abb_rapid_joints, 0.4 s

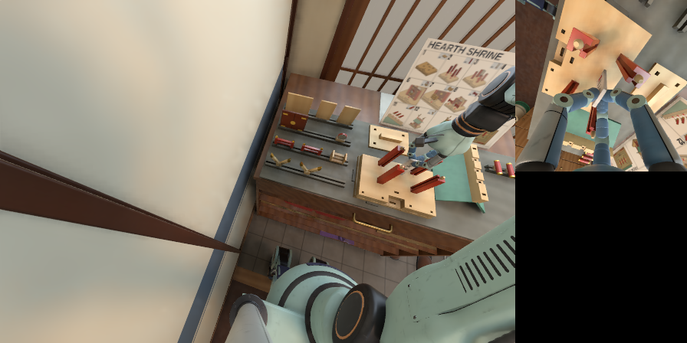R joints 19 21 101 2 53 -18, 437 -161 132, -5 -1 -100, 100 -3 -5, 2, tips 0 -11 147, 6 5 145, -5 5 145. Torso joints 276. Base. Camera 30 228 641, 40 12 -91, 30 -95 0
MoveAbsJ [19.3,20.5,101.3,1.5,53.2,-18.4], vmax, fine, tool0;
g_MoveTo 1.6;
Set_thumb [0.0,-11.3,146.7];
Set_index [6.1,5.1,144.9];
Set_middle [-4.9,5.3,145.3];
Set_torso [276.1];
Set_base [0.0,0.0,0.0];

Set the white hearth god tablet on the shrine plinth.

MoveAbsJ [19.3,20.8,101.5,1.5,52.8,-18.4], vmax, fine, tool0;
g_MoveTo 0.0;
Set_thumb [0.0,-12.3,146.7];
Set_index [7.2,5.1,144.9];
Set_middle [-5.9,6.3,145.3];
Set_base [0.0,-0.1,0.0];
